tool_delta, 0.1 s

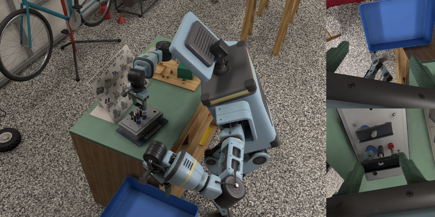R -173 1231 1273, 0 100 0, -76 0 65, 64. L -62 1142 714, 0 100 0, -66 0 75, 110. Base. Camera 1399, -3 70 71, 100 4 0

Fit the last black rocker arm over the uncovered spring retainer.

R500501501500500499490 L500500500 B500500500
